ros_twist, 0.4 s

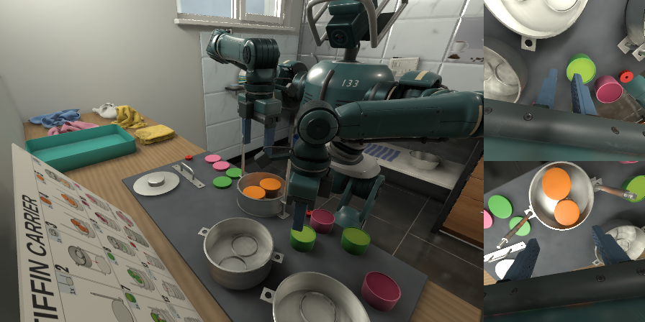R 434 -2 200, 0 0 -100, 14 99 0, 77. L 487 183 110, 0 0 -100, -90 -43 1, 22. Base. Camera 815 368 433, -59 -66 -47, -75 66 1

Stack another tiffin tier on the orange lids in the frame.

right_twist: {linear: {x: -0.149, y: -0.115, z: 0.016}, angular: {x: 0.01, y: 0.01, z: -0.39}}
right_gripper: {position: 0.077}
left_twist: {linear: {x: 0.053, y: -0.125, z: 0.000}, angular: {x: 0.00, y: 0.00, z: 0.00}}
left_gripper: {position: 0.022}
cmd_vel: {linear: {x: 0.000, y: 0.000}, angular: {z: 0.000}}
